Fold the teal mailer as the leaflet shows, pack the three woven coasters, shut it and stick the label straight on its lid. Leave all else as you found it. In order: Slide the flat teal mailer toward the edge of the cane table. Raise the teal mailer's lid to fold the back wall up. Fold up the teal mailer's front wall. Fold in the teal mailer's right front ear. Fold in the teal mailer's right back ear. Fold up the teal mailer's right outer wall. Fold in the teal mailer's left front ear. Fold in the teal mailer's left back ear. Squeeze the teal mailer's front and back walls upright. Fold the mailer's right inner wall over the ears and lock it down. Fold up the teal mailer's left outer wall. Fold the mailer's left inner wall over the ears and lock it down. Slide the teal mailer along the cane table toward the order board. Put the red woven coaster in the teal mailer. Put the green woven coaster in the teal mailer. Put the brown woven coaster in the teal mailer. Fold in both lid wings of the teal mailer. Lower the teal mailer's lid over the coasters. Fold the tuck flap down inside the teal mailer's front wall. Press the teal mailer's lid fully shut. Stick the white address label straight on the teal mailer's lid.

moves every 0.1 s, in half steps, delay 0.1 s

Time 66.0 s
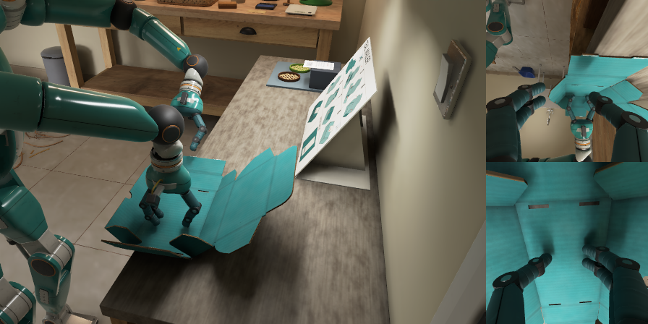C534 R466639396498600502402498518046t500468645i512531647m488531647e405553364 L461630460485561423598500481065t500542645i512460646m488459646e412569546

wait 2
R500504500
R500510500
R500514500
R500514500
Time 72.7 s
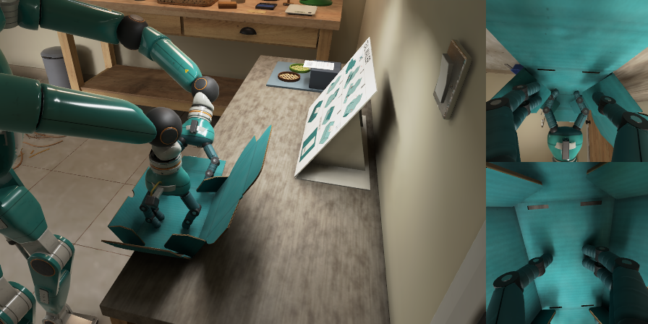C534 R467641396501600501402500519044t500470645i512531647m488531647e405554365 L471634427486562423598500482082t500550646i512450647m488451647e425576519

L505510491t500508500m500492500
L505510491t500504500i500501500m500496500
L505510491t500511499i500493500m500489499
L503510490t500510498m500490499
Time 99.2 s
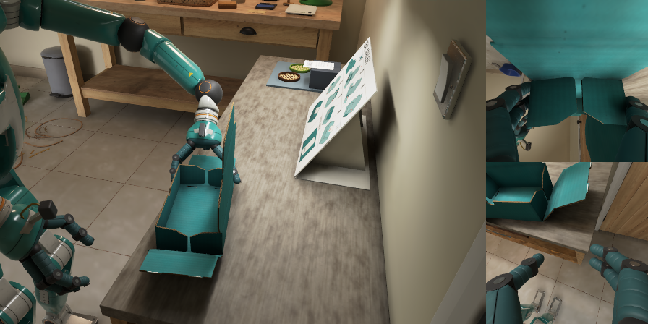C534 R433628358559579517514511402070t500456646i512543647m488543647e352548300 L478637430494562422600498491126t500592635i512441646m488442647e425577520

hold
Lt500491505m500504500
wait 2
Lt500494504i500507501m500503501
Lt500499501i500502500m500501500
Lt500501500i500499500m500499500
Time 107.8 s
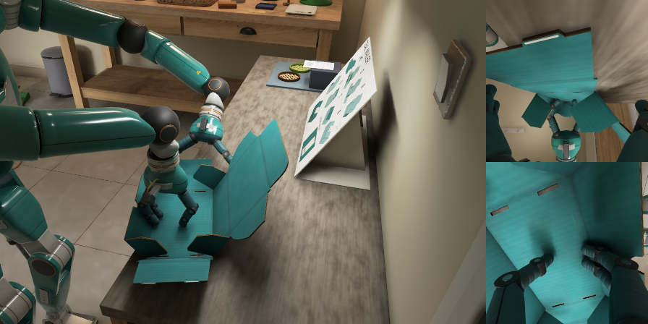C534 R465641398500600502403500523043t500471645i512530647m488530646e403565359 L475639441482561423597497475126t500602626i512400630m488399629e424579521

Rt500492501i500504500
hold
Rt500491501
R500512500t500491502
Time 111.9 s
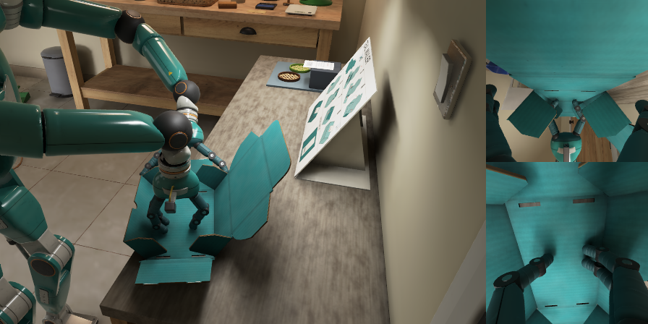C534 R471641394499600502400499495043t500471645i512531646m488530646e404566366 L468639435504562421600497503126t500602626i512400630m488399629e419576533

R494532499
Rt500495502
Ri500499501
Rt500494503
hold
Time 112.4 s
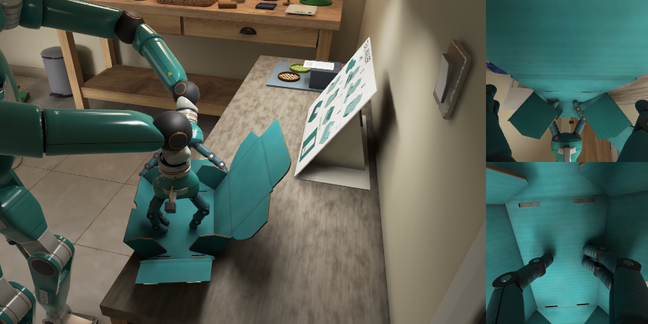C534 R471641394499600502400499495043t500471644i512531646m488530646e404566366 L468640435504562421600498503126t500602626i512400630m488399629e419576533

Rt500493503i500498501
L506504489504500500500
Rt500492503 L507514474513498500500
Ri500498501 L507516461515496501500
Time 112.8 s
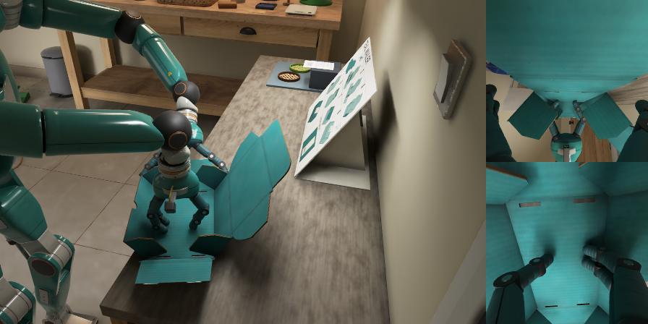C534 R471641394499600502400499495043t500471644i512531646m488530646e404566366 L468640434504563422600498504126t500602626i512400630m488399629e420575532

Rt500491503 L509510453511498501500
Ri500497502 L509504462t500495504i500506503m500505503
Rt500490503 L507498479500500500500
Rt500490503 L506496494t500495504i500506503m500505503
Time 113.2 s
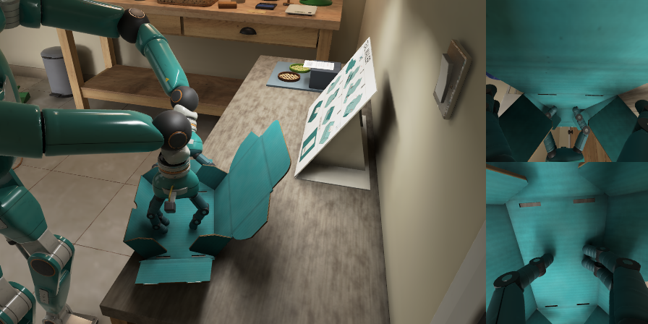C534 R471641394499600502400500495043t500471645i512531646m488530646e404566365 L469643426505568427600498505126t500601627i512401631m488400630e425573523

R496532500t500490503 L507494495496498500500t500495504i500503502m500506503
Rt500489503 L506494494t500500499i500505503m500506503
L505492496496498500500i500504503m500505503
L506490497t500502499i500505504m500499500
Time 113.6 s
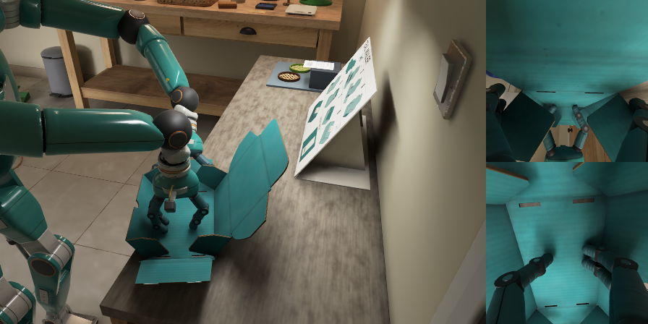C534 R471641394499600502400499495043t500470645i512530647m488530646e404566366 L469642426505567426600498505126t500596630i512410636m488407634e425573524

Rt500488502i500498500 L506490497497498501500t500502499i500504503
L505490498497498501500i500505503
Rt500487502 L505492498497500501500t500499500i500501500
L507492499496500500500t500492506i500506503m500507504
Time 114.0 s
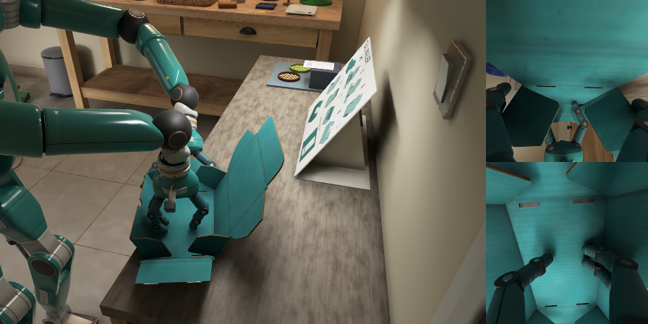C534 R471641394499600502400499495043t500470645i512530647m488530646e404566366 L469640425505565424600498506126t500599629i512414639m488405633e425573525

L506492501t500485509i500512505m500513507
R496524500t500487502i500499500 L504492500497498501500t500480511i500517507m500517509
R494510499 L504492497497500501500
R498502499t500495502i500498500m500499500 L504492497497500501500t500481510i500518507m500517508
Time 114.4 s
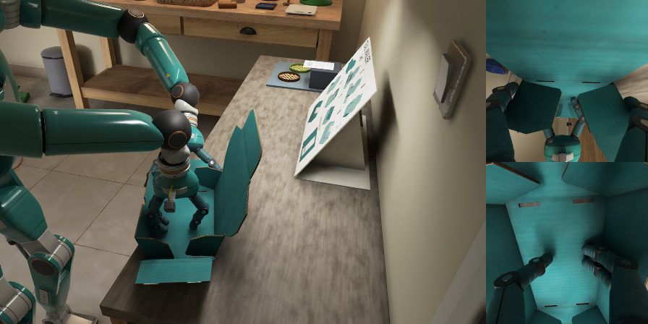C534 R470641394499600502400499495044t500469645i512530647m488530646e404566365 L470638426506563423600498506126t500587636i512424643m488415639e424573526

R507496499503496504500t500503500i500497499m500498500 L504490497497500501500t500485508i500519507m500514506
R508496502t500512497i500493498m500494499 L501492498t500480509i500523507m500516507
R501498503501498503500t500519494i500489497m500489497 L500500500499500502500t500480508i500525506m500513506
R497502501t500499500i500503501m500502501 L499506502t500480507i500528504m500511504
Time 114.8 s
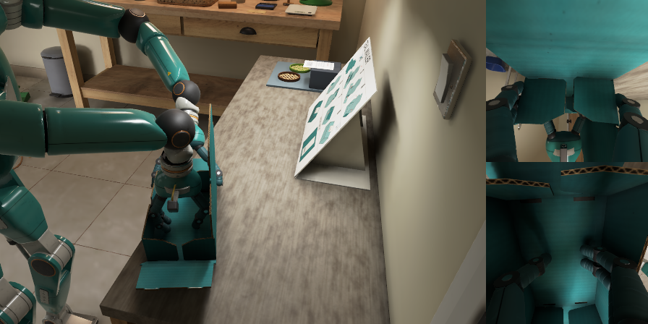C534 R472640394498600503400498493040t500470646i512526646m488527646e405565366 L470635425506562421600498506126t500577643i512430647m488428645e424573527

Rt500494502 L500510504t500479506i500532503m500512504
Rm500510502 L500512504t500478506i500532503
Rm500507501
Rm500506500
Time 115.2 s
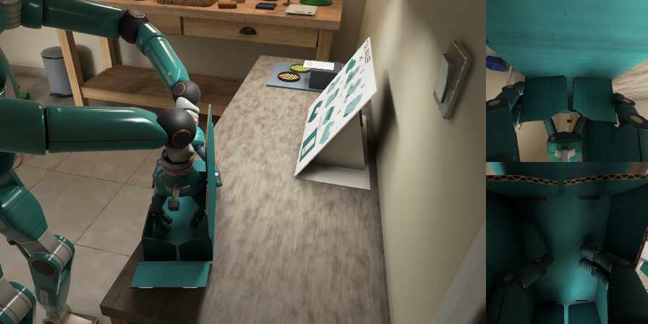C534 R472639394497600503400497493040t500471646i512528647m488528647e405565367 L470636426505561421600498505126t500577644i512431647m488430647e423574527

Rt500499500 Lt500479507i500533504m500510504
hold
R501494498t500501500i500499500m500502500 Lt500479506i500534504m500510503
R507478499t500501500
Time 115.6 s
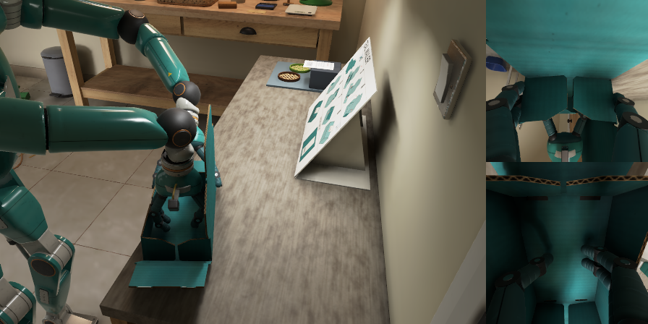C534 R471639394497600503400497493042t500470646i512529647m488530647e405565367 L470636426505561421600498505126t500577644i512431647m488430648e423574527

R507450499m500501500 Lt500480506i500535504m500509503
R502424496m500498500
R492416482501498498500m500497500 L499504502
R484424462500494496500 L498504504501504503500
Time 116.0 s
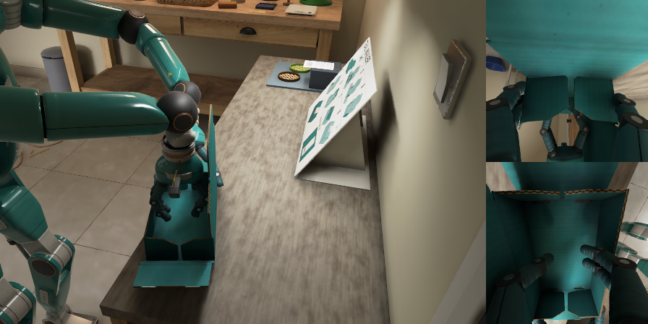C534 R472629394497600502400497493041t500471646i512528647m488531647e405559365 L470636426506561421600498506126t500579643i512432648m488431648e423574527

R480442444500484491500t500492500i500508500m500506500 L500504504501508503500t500479506m500506501
R478462436501468485500 L502504505500510500500
R473482431500460482500 L501504507500512500500
R469492431500458479500 L501504507501514503500
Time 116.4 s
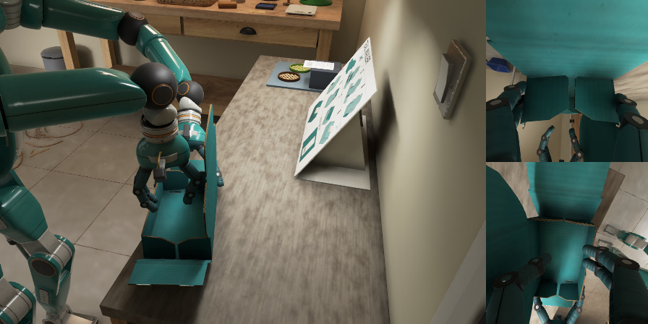C534 R468616384504600503402504481050t500466646i512533647m488533647e401551346 L471636427502561421600498501126t500580643i512433648m488432648e423575527

R466498432500458479500 L502504508501514503500
R463502433500458479500 L503504506502514501500
R462504435498458478500 L502504505502514501500
R461506434497460480500 L502504505501514503500
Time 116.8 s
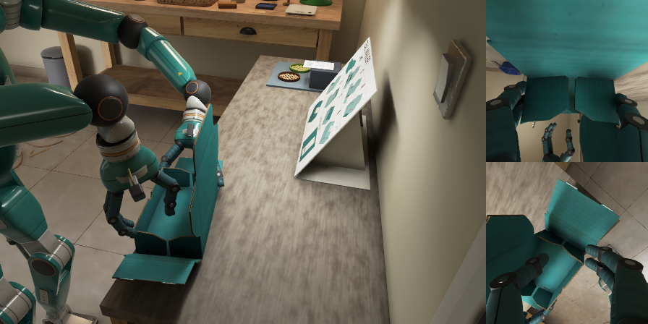C534 R461615369518598506415518451055t500463646i512536647m488536647e388549326 L471636429494561421600498491126t500580643i512433648m488432648e423577524

R461510434497460480500 L502502505499514502500
R462514435497458480500 L502502505499514502500
R468518433497454480500 L501502503501512503500
R472522433497452480500 L499502502501510503500
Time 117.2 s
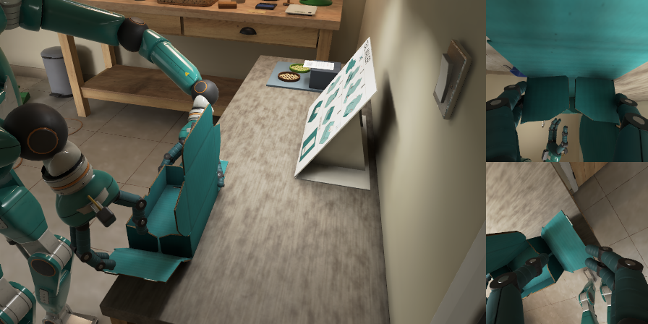C534 R452617353531594512441529425055t500463646i512536647m488536647e368550308 L471636430485561422598498480126t500580642i512433648m488433648e425578521

R480532435495450479500 L500504500
R492544439495446479500 L500504500502504501500
R503556452496454482500 Lt500479507m500503501
R511568467498470487500e497534501
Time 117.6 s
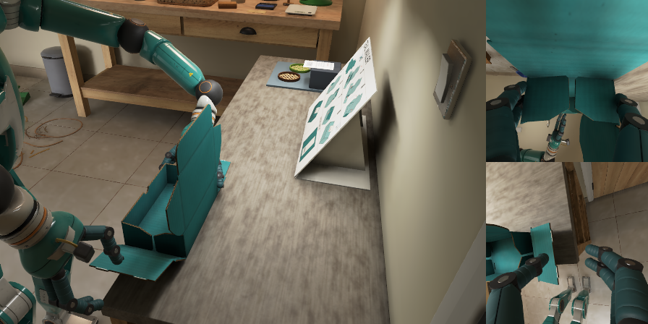C534 R449623342538590521473532409055t500463646i512536647m488536647e359553303 L471636430483561423597498477126t500580642i512434648m488433648e425578520

R509562482498482495500
R506538492499492497500
R502516496
R500504500
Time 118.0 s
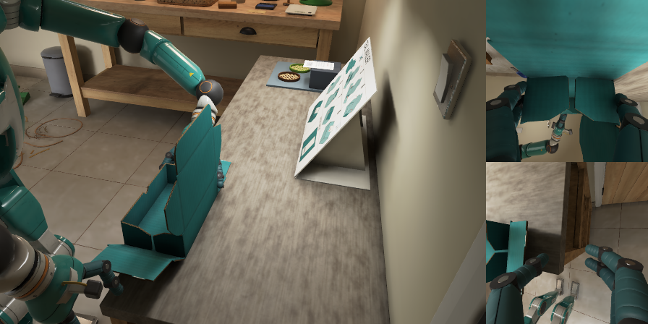C534 R450635337539588526489532406055t500463646i512536647m488536647e359559304 L471636430482561423597498476126t500580642i512433648m488432648e425578519

hold
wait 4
R502498501
hold
hold
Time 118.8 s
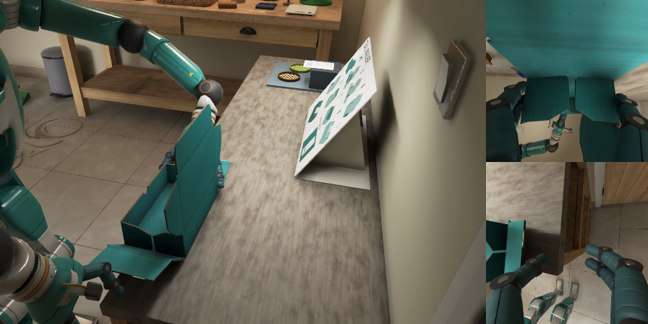C534 R450635337539588526489532406055t500463646i512536647m488536647e359559304 L471636430482561423597498476126t500580642i512434648m488432648e425578519

hold
R498500504
R496498512504500500500
R501488523510500498500
R507478533514496496500
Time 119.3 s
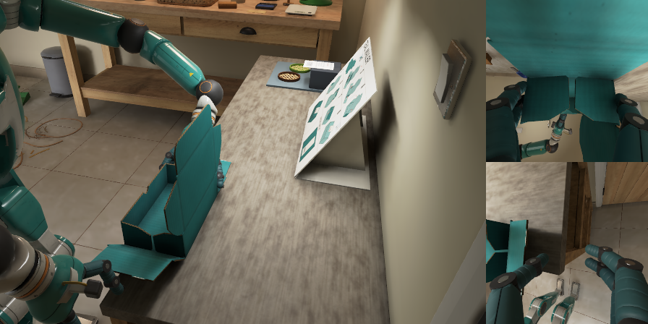C534 R450634339539588528489534407055t500463646i512536647m488536647e359559303 L471636430482561423597498476126t500580642i512434648m488432648e425578519

R511472540511496497500 L500502500
R512468541508496498500
R512468541505498498500t500499500
R511470542505498498500
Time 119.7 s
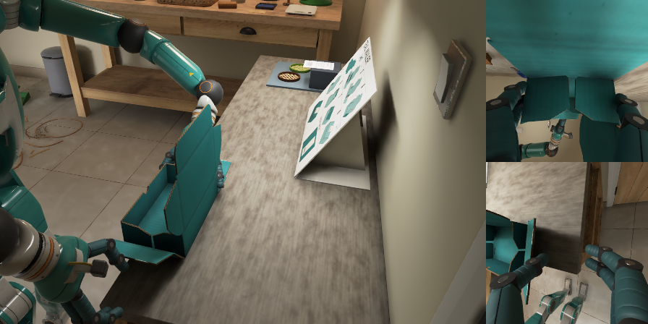C534 R452629346541585534492541409055t500463646i512536647m488536647e360559304 L471636430482561423597498476126t500580642i512434648m488432648e425578519

R511472542504498500500
R511476542504498500500
R511480547
R512486550503498499500
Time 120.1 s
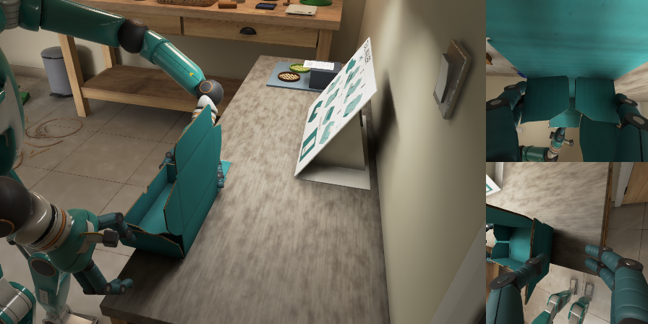C534 R454623355541583538493544410056t500463646i512536647m488536647e363558305 L471636430482561423597498476126t500580642i512434648m488432648e425578519

R511492551
R512500558503500499500
R512508566t500490502
R513518573i500499500m500499500 Lt500470509i500521502m500515504
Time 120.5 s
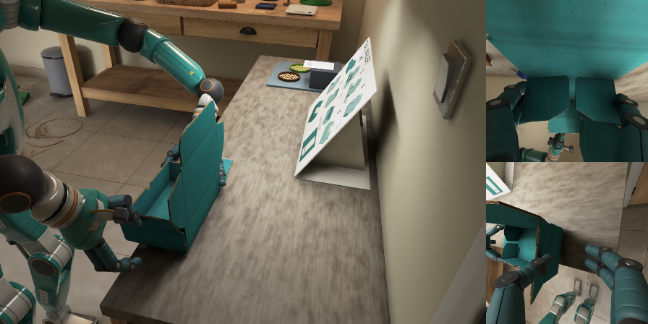C534 R456620363542582540494546411044t500475643i512536647m488536647e366557307 L472636433483562424597498477126t500581642i512434648m488432648e425578520

R512526575498498504500t500479504e547508532
R511530576497498505500t500472504
R512526567t500465505
R502502501500500500500t500463506i500496500m500496500 L502502501500500500500
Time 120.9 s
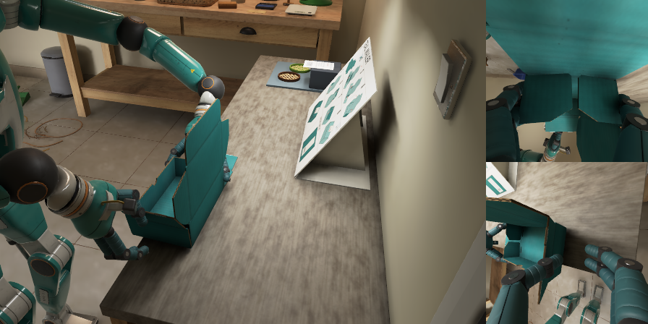C534 R458621370542581541494547412032t500486640i512535647m488535647e371558310 L474636436486563424598498481126t500584641i512435647m488433648e424577522

R502502496t500461507i500494500m500494500
Rt500470503
Rt500483501 Lt500470510m500517505
Rt500488500
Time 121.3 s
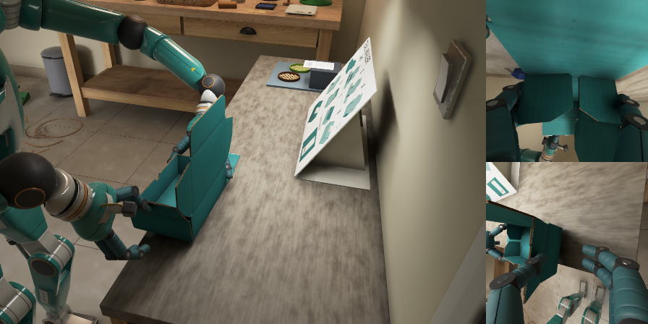C534 R458621369542580542494549413054t500459647i512531647m488530647e369559309 L475636438488563423598498482126t500582641i512434647m488432648e424577524

Rt500492500
Rt500495500
Rt500497500
Rt500499500
Rt500499500
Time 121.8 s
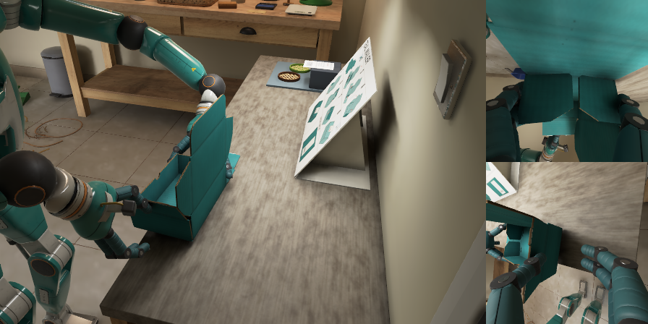C534 R458621369542580542494549413051t500461647i512529647m488529647e369559309 L475636438487563423598497482126t500583641i512435647m488432648e424577524

Rt500493499i500505500m500505500 Lt500471510i500519504m500515504
R502504505t500490499 Lt500474509i500517503m500512503
R499504497t500489499i500505500 Lt500476508i500515503m500511503
R498506492m500503499 Lt500478508i500514503m500510503
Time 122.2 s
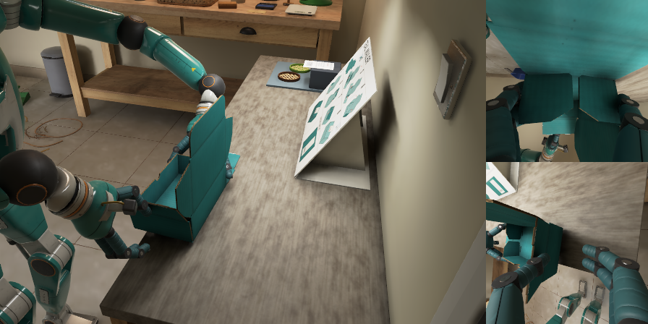C534 R458621369542581542494548413051t500464646i512532647m488532647e369558309 L475636438487563423598497482126t500583641i512434647m488432648e424577524

R497506489 Lt500479508
R496504486t500495500 Lt500480508i500513503m500510503
R497504485t500497500
R498502487t500499500 Lm500509503
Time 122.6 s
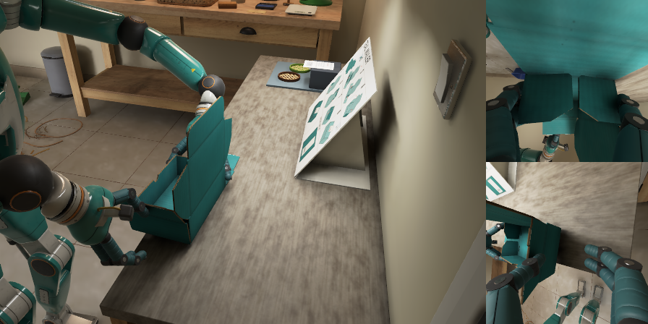C534 R457621366542581541494548412060t500458645i512535647m488535646e368558308 L475636437487563423598498481126t500583641i512434647m488432648e424577523

Rt500501500 Lt500481507
Rt500502500 Lt500482507
Rt500503500 Lm500510503
Ri500502499m500501500 Lt500481507i500514503m500511503
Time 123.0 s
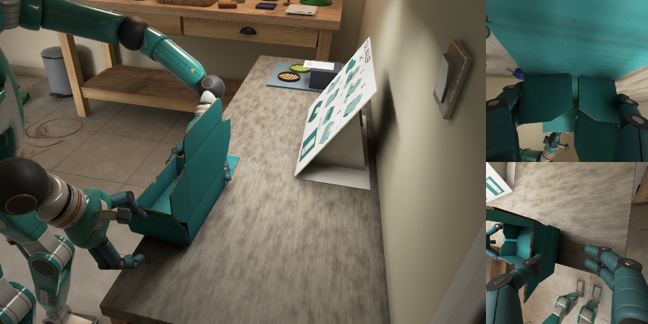C534 R457621365542581541494547412059t500459645i512535647m488535646e367558308 L475636436487563423598497481126t500582642i512434647m488431648e424577523

R498484492 Lt500478508i500516503m500513504
R498462483499502502500i500501500 Li500517503m500513504
R506450492t500501500
R519452510500502500500 Lm500514504
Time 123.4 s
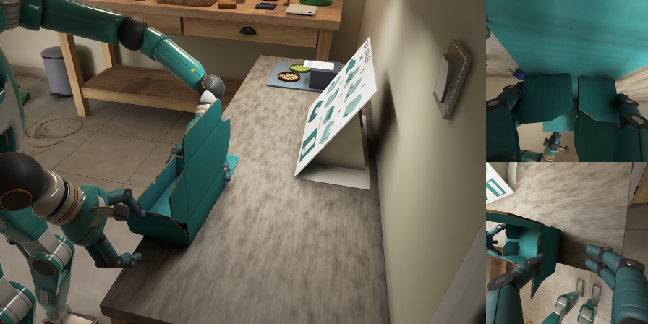C534 R456618363542582540493547412058t500461645i512536646m488536646e366556307 L475636436487563423598497480126t500582642i512434647m488432648e424577523

R534466525497504501500
R544478533t500501500
R547490534
R549498531500504500500
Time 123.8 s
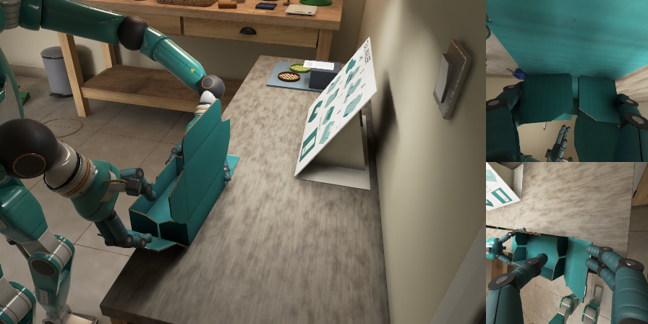C534 R463610367542582538491546412057t500462645i512536647m488536646e372553311 L474636436486563423598497480126t500582642i512434647m488432648e424577523

R545504517
R538504500
R536504492
R535506489
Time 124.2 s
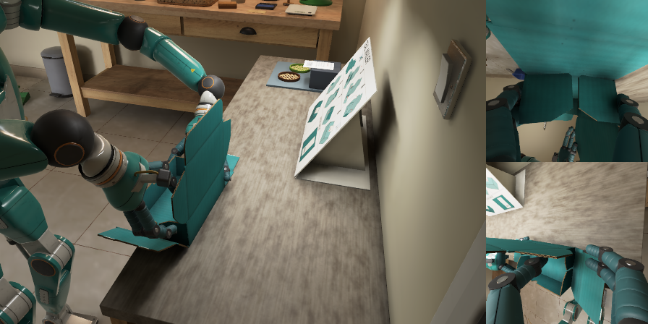C534 R473610371543582537489546412057t500462645i512536647m488536646e381555318 L474636436487563423598497481126t500582642i512434647m488432648e424577523

R533510488
R532510490
R524508493
R508504498
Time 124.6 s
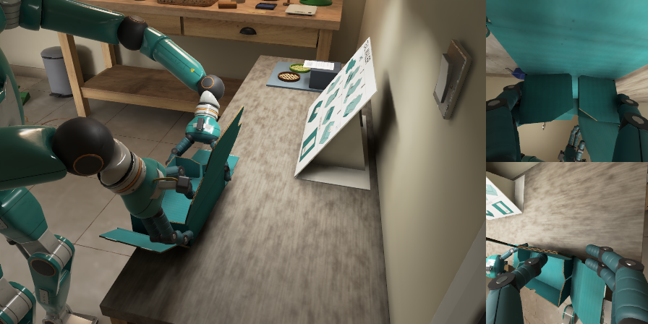C534 R480611369543582538490546412057t500462645i512536647m488536646e385557322 L475636436487563423598498481126t500582642i512434647m488432648e424577523

R476498503
R443494506
R430498487
R433508464e442484451
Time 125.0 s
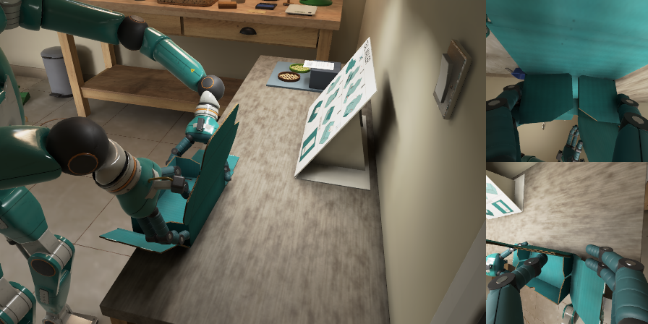C534 R475611369543582537490546412057t500462645i512536647m488536646e381556318 L475636436487563423598498481126t500582642i512434647m488432648e424577523

R442518447 Lt500479508
R450520437
R453526436496500503500
R455530440491502504500
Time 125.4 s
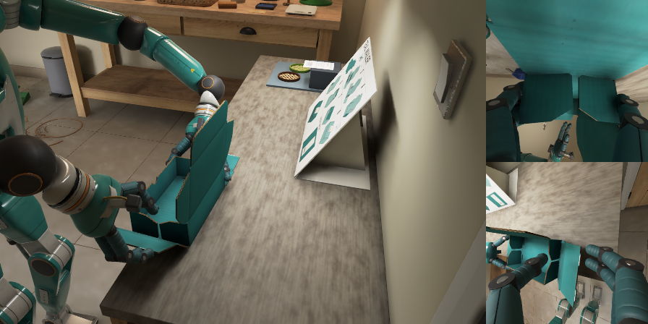C534 R462613359543582537489546412057t500462645i512536647m488536646e368554308 L474636436487563423598497481126t500583642i512434647m488432648e424577523

R460546451489504503500
R466560461489504503500
R471568473489504503500
R477568483489504503500
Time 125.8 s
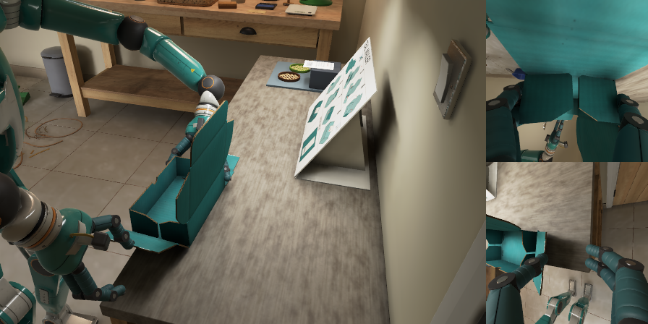C534 R452625347542586530486538409057t500462645i512536647m488536646e360556304 L474636436487563423598497481126t500583642i512434647m488432648e424577522

R486550492492504502500
R493526496
hold
R500504500499500502500
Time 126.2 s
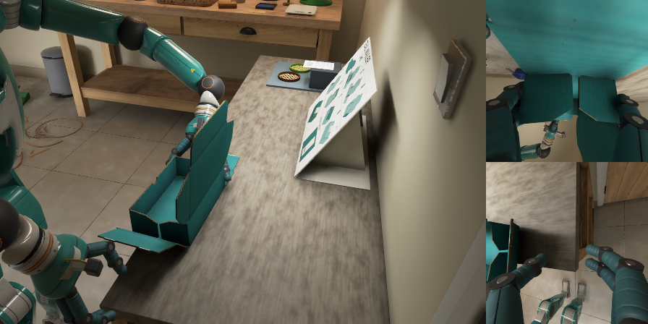C534 R449633346541588525484534407057t500462645i512536647m488536646e359558304 L474636436487563423598497481126t500583642i512434647m488432648e424577523

hold
hold
R498500504503500499500
R498498508504500497500t500501500
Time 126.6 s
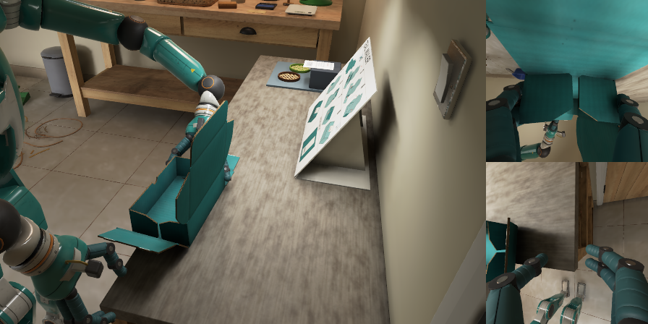C534 R449634346541588525483534407057t500462645i512536647m488536646e360558304 L474636436486563423598497481126t500583642i512434647m488432648e424577522

R504492522506498497500
R512484536508496498500 Lt500480508m500514504
R516476542510496498500
R516470542508496498500
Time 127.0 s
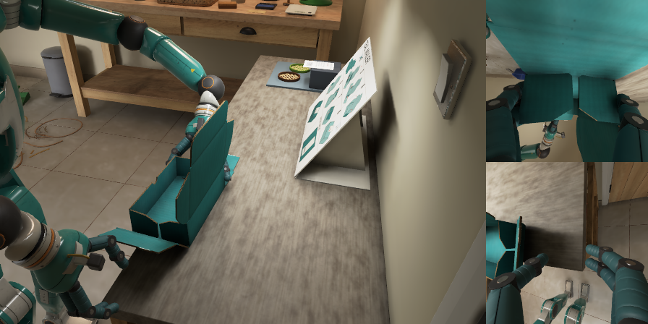C534 R450632350542586529485538409056t500463645i512536647m488536646e360559304 L474636436486563423598497481126t500583642i512434647m488432648e424577522

R512470541505498498500
R512470541505498498500e518488509
R516472542
R516476542503498499500
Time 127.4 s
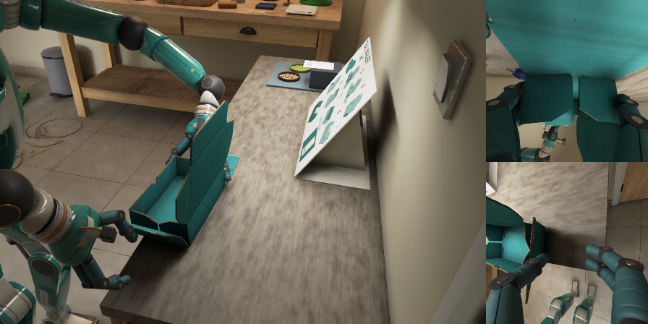C534 R453625359543584534488543410056t500463645i512536647m488536646e364558306 L474636436486563423598497480126t500583642i512435647m488433649e424577522

R511484538503498499500
R510490532503500499500
R510494532503500499500
R509496534i500499500
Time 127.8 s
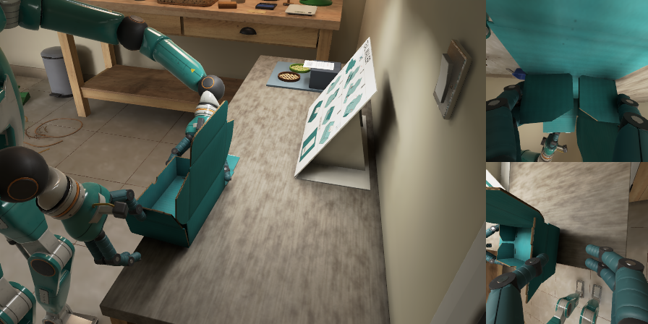C534 R456621368543583536489545411056t500463645i512536647m488536646e369557309 L474636436486563423598497480126t500583642i512435647m488433649e424577522

R510498532
R510500532
R510502532
R510504532
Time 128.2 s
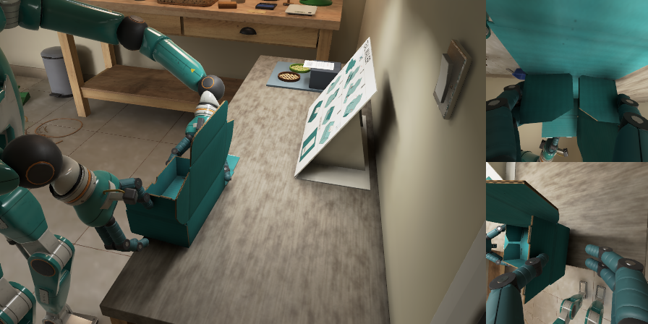C534 R458621375543582537489545411055t500464645i512536647m488536646e372558311 L474636436486563423598497480126t500583642i512435647m488433649e424577522

R508508532
R508512532502500501500t500499501m500499501
R507514529m500499500
R506514526501500503500t500498501m500499500
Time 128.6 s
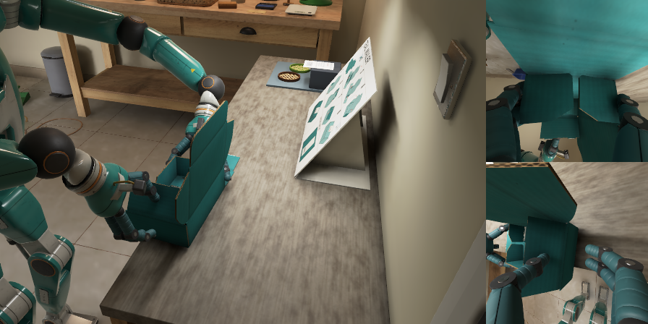C534 R459622381543582537489546412054t500465645i512536647m488536646e376560315 L474636436486563423598497480126t500583642i512435647m488433649e424577522

R504512518t500496501
R502508510
hold
R501502503t500496500
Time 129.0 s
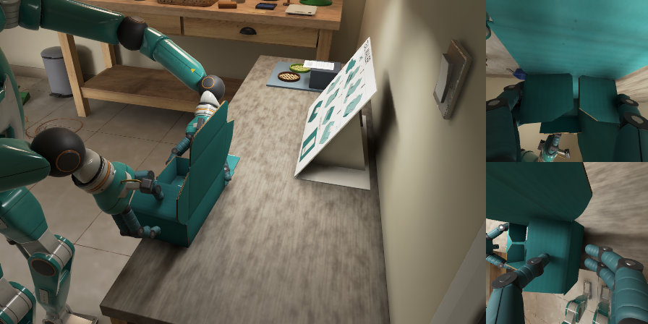C534 R460624385542583538488546412053t500466646i512536647m488535646e378561317 L474636436486563423598497480126t500583642i512435647m488433649e424577522

Rt500496500
Rt500495500
hold
R504502502
R504502505t500498500 Lt500481507
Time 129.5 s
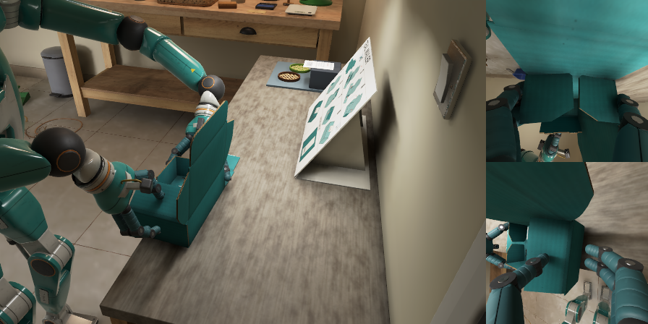C534 R460624385542583538488546412055t500464645i512536647m488535646e379561317 L474636436486563423598497480126t500583642i512435647m488433649e424577522

R505504507499500502500t500505500i500496500m500496500
R504506509500500504500t500512498i500491499m500491499
R504508509t500519496i500486497m500486497
R503510506498500504500t500500501i500499500m500499500
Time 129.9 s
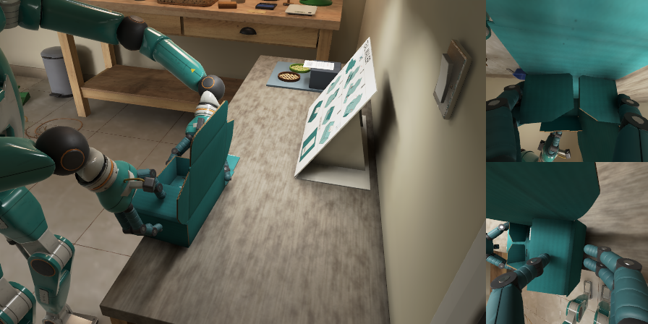C534 R461624387541583538488546412048t500467645i512532647m488532646e380562318 L474636436486563423598497480126t500583641i512435647m488433649e424577522

R503512506t500494502m500504501
R503514506495502504500t500490503
R502512510495502504500t500492502
R502510510t500496501i500499500m500500501
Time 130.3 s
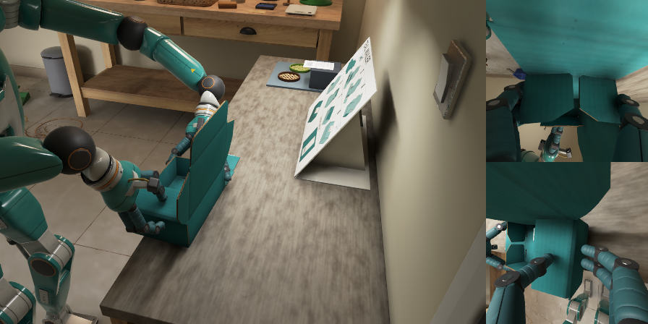C534 R461626388539584537487545412043t500470645i512530646m488530646e382562320 L474636436486563424598497480126t500583641i512435647m488433649e424577522

R503512506494502503500t500503500i500498500m500498500
R506512506488504505500t500510498i500494499m500494499
R508512506486504504500t500516496i500490498m500490498
R506512506486504504500t500501500i500500501m500500501
